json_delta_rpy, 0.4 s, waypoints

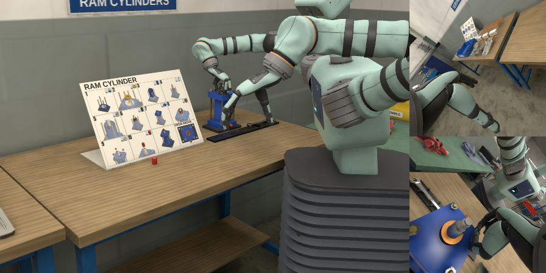R 421 -423 157, 0 0 -100, -80 61 0, 2, tips 15 28 90, 16 48 91, 6 37 56. L 328 436 308, 0 0 -100, -94 -35 0, 81, tips 13 10 103, 18 -89 104, 3 -90 105. Base. Camera 346 1295 576, 8 -94 -33, -100 -9 1

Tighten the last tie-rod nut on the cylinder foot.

{"right": {"position": {"x": 0.0, "y": -0.8, "z": 0.7}, "rotation": {"roll": 0.0, "pitch": -0.5, "yaw": -28.2}, "grip": 0.00, "thumb": {"thumb_x": 1.0, "thumb_y": 2.1, "thumb_z": -0.8}, "index": {"index_x": -0.1, "index_y": -2.0, "index_z": -1.1}, "middle": {"middle_x": 0.0, "middle_y": 0.5, "middle_z": -2.6}}, "left": {"position": {"x": 0.0, "y": -0.7, "z": 0.2}, "rotation": {"roll": 0.0, "pitch": 0.2, "yaw": -0.5}}, "base": {"forward": 0.1, "left": 0.0, "turn_left": 0.0}}
